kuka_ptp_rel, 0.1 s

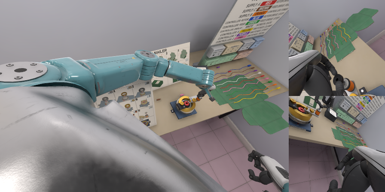R joints 8 84 -44 131 23 -41 60, 339 -329 162, 0 0 -100, 98 20 0, 16, tips 16 25 107, 17 69 107, 6 43 74. L joints 71 4 -92 59 45 -49 48, 575 -36 151, 1 1 -100, -92 40 0, 10, tips 18 -30 106, 17 -65 108, 7 -44 71. Torso joints 431. Base. Head 39 58. Camera 86 43 673, 41 33 -85, 63 -78 0

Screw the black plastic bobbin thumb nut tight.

R: PTP_REL {A1 -0.01, A2 0.04, A3 0.00, A4 0.05, A5 -0.04, A6 -0.01, A7 0.06}
R: GRIP(15.7)
L: PTP_REL {A1 0.12, A2 0.17, A3 0.32, A4 -1.20, A5 4.93, A6 1.51, A7 -8.33}
L: GRIP(0.0)
L: SET_thumb({thumb_x -0.1, thumb_y 1.4, thumb_z 0.5})
L: SET_index({index_x 0.0, index_y -1.0, index_z 0.8})
